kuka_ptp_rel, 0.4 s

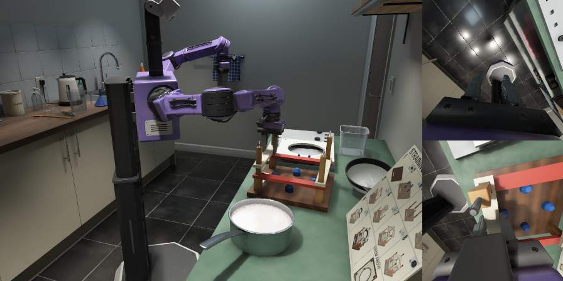R joints 112 62 66 111 68 99 141, 474 -269 131, 0 0 -100, 82 -57 0, 31. L joints 155 72 48 112 -19 -130 -83, 411 345 302, 0 1 -100, 24 -97 -1, 42. Torso joints 764. Base. Camera 45 -1389 578, 16 93 -32, 98 -17 -2

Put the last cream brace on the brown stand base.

R: PTP_REL {A1 -3.54, A2 0.18, A3 1.20, A4 -0.09, A5 -1.50, A6 -1.68, A7 1.01}
R: GRIP(0.4)
L: PTP_REL {A1 -0.05, A2 0.03, A3 0.01, A4 0.06, A5 -0.08, A6 0.07, A7 -0.01}
